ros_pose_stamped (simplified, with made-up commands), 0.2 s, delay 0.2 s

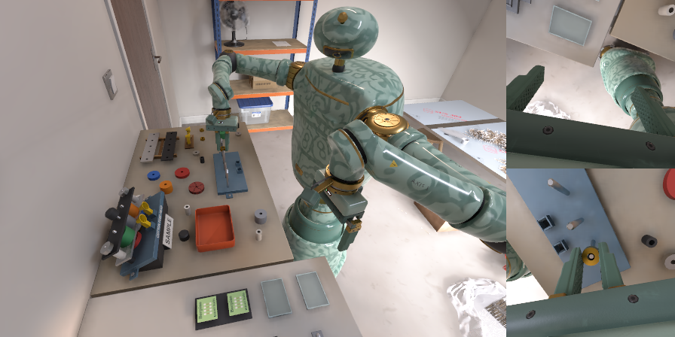R 432 -120 995, 7 19 -98, 92 -38 0, 20. L 301 380 1087, 0 0 -100, 0 -100 0, 110. Base. Camera 579 651 1528, -26 -73 -63, -95 32 2
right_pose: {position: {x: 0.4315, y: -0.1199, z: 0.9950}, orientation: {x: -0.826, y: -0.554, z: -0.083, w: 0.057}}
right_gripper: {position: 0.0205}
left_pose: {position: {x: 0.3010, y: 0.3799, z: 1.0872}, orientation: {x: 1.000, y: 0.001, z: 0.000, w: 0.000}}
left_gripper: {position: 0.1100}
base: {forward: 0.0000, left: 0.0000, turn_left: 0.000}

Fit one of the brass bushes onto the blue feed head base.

right_pose: {position: {x: 0.4309, y: -0.1199, z: 0.9430}, orientation: {x: -0.826, y: -0.554, z: -0.083, w: 0.058}}
right_gripper: {position: 0.0126}
left_pose: {position: {x: 0.3010, y: 0.3801, z: 1.0871}, orientation: {x: 1.000, y: 0.001, z: 0.000, w: 0.000}}
base: {forward: -0.0001, left: -0.0001, turn_left: 0.000}
